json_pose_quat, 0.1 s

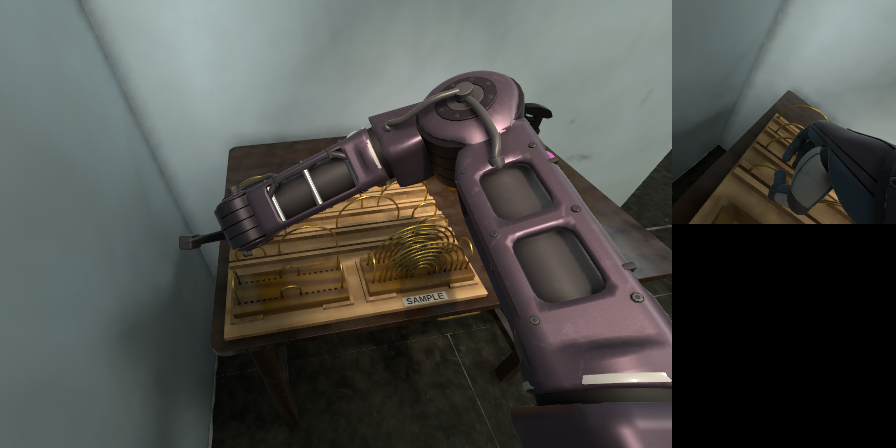R 530 64 809, 9 12 -99, 100 -2 9, 5, tips 15 27 91, 15 53 91, 5 36 62, -8 34 56, -18 33 50. Base. Head -12 46. Camera 130 -17 1245, 68 -14 -72, -20 -98 0
{"arm": {"position": [0.530, 0.064, 0.809], "rotation": [0.011, -0.712, -0.698, -0.074], "gripper": 0.005, "thumb": [0.015, 0.027, 0.091], "index": [0.015, 0.053, 0.091], "middle": [0.005, 0.036, 0.062], "ring": [-0.008, 0.034, 0.056], "little": [-0.018, 0.033, 0.050]}, "base": [0.000, 0.000, 0.000], "head": [-0.203, 0.797]}

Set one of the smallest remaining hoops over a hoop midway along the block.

{"arm": {"position": [0.530, 0.063, 0.802], "gripper": 0.004, "thumb": [0.015, 0.029, 0.091], "index": [0.015, 0.050, 0.092], "middle": [0.005, 0.037, 0.061], "ring": [-0.008, 0.034, 0.055]}, "head": [-0.201, 0.796]}
